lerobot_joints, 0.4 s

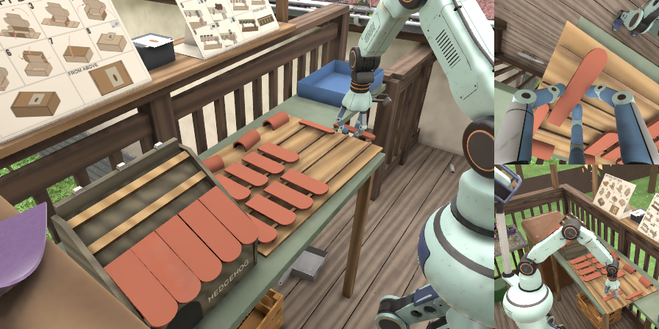R joints 51 39 98 11 37 -132, 315 -414 81, 2 -1 -100, 30 95 0, 32, tips 0 -27 146, 18 12 145, -19 12 145. Torso joints 276. Base. Camera 166 743 728, 36 -74 -57, -91 -40 -4
{"j1.pos": 51.1, "j2.pos": 39.3, "j3.pos": 97.9, "j4.pos": 11.4, "j5.pos": 37.0, "j6.pos": -132.1, "grip.pos": 23, "thumb_x.pos": 0.0, "thumb_y.pos": -27.5, "thumb_z.pos": 146.4, "index_x.pos": 18.4, "index_y.pos": 12.2, "index_z.pos": 145.4, "middle_x.pos": -19.2, "middle_y.pos": 12.0, "middle_z.pos": 144.7, "t1.pos": 275.6, "forward.pos": 0.0, "left.pos": 0.0, "turn_left.pos": 0.0}

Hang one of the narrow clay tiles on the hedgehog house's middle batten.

{"j1.pos": 42.8, "j2.pos": 28.4, "j3.pos": 110.9, "j4.pos": 14.4, "j5.pos": 31.6, "j6.pos": -127.1, "grip.pos": 12, "thumb_x.pos": 0.0, "thumb_y.pos": -15.2, "thumb_z.pos": 142.2, "index_x.pos": 11.8, "index_y.pos": 2.9, "index_z.pos": 141.2, "middle_x.pos": -14.2, "middle_y.pos": 4.0, "middle_z.pos": 141.7, "t1.pos": 275.5, "forward.pos": 0.0, "left.pos": 0.1, "turn_left.pos": 0.0}
